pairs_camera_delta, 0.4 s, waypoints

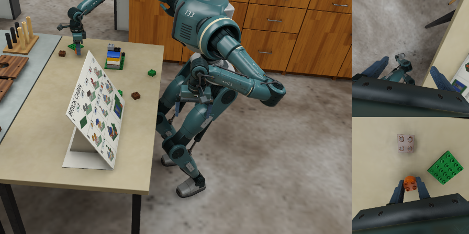R -529 -358 1921, -10 76 64, -27 -64 72, 31. L 65 -13 1387, -9 76 64, -100 -6 -6, 110. Base. Camera 1802, 10 -76 -64

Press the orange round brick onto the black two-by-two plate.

R: position x=+90 y=-36 z=-15 rotation rx=-0.6 ry=+4.7 rz=+3.7 grip=-10 | L: position x=+0 y=+0 z=+0 | base forward=+0 left=+0 turn_left=+0.0
